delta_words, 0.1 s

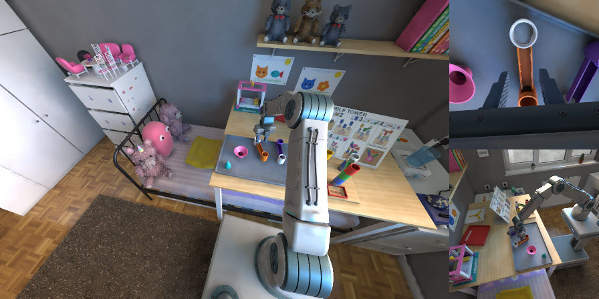R 226 679 626, 1 100 0, 97 -1 22, 41. Base. Camera 783, 0 77 63, 100 0 0

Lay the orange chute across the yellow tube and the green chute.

R right 2 down 13 B500500500
